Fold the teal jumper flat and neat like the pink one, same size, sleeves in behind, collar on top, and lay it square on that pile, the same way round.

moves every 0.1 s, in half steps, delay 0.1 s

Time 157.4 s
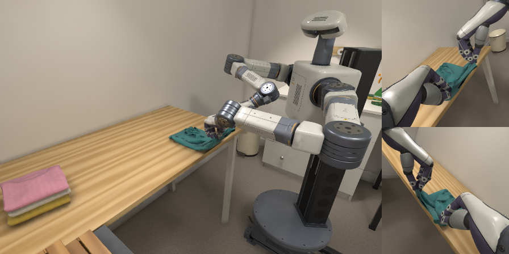C525 R552601484474596491405476520000t515541626i522548625m508552627r487547622l473549609e562543560 L531601459506596528535524410000t515461625i522448626m504453624r488453622l472451609e596562370

R481482518497498495500 L481482518494500499500
R476480521497498495500 L477478523493500497500
R472478526498500494500 L472478526492500498500
R468476528497500492500 L468476528492500498500
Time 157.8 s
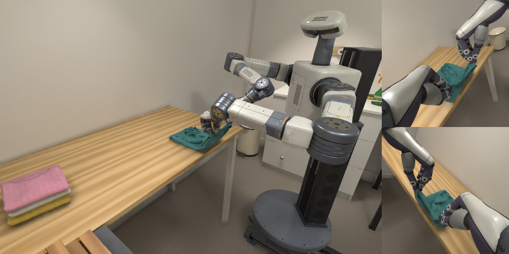C525 R547597488478597489404480519000t515541626i522548625m508552627r487547622l473549609e563541568 L526597464507597523535519408000t515461625i522448626m504453624r488453622l472451609e589561374

R466474528497498492500 L467476529492498498500
R465476530496498491500 L466476532491496497500
R465476530496498491500 L465476530491494497500
R463480532496498491500 L465480530491494497500
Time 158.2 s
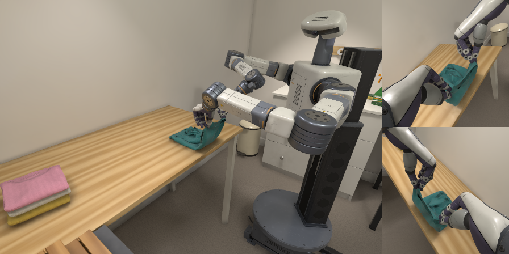C525 R539592494485598487403487519000t515541626i522548625m508552627r487547622l473549609e566539579 L519592470509598517538512408000t515461625i522448626m504453624r488453622l472451609e579558382

R462484530494496492500 L465486530491494497500
R462490530494496492500 L463490532491494497500
R462494533494496492500 L463494534491494497500
R460494534494498492500 L461494535491494497500
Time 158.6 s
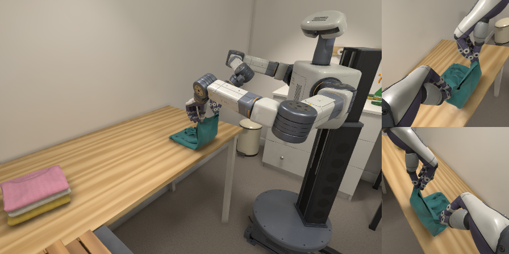C525 R531589501492598482401495516000t515542626i522548625m508552627r487547622l473549609e569540588 L511590476511599511542505410000t515461625i522448626m504453624r488453622l472451609e570555391

R463496534494496492500 L462496533492494496500e467480548
R462500533494496492500 L463498532493494497500
R462504533494496492500 L464504533492492498500
R462508533495496489500 L464510533489490498500
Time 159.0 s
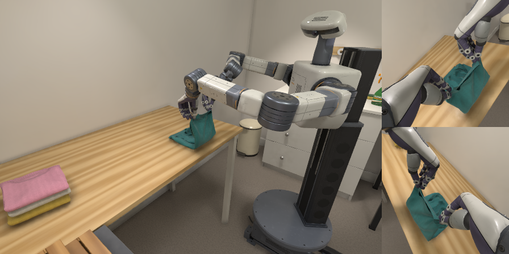C525 R523589508499598478401502514000t515542626i522548625m508552627r487547622l473549609e572542596 L503589483514599505547498412000t515461625i522448626m504453624r488453622l472451609e563551402

R462514533492494488500 L462514533489490498500
R462520533492494488500 L462518533490490499500
R463522532492494488500 L465522530490490499500
R464522529493496490500 L467524529492490498500
